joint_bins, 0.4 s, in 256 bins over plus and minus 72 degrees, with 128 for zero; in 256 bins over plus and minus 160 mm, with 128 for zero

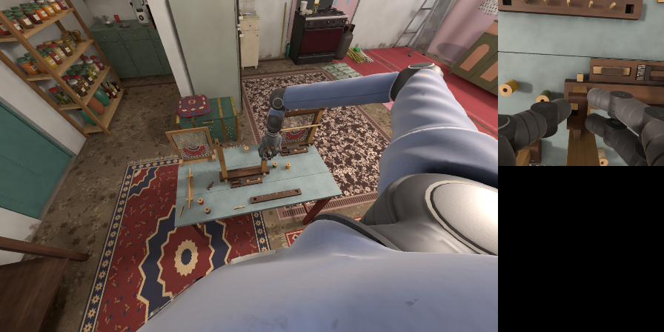R joints 80 60 -101 110 -71 -12 61, 654 -388 241, 2 2 -100, 21 98 2, 15, tips 0 -22 176, 15 16 177, -15 15 178. Torso joints 909. Base. Head -23 53. Camera 124 -38 996, 54 -23 -81, -40 -92 0

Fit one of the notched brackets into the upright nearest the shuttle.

128 128 128 129 128 128 128 1 128 128 128 128 128 128 128 128 128 128 128 128 128 128 128
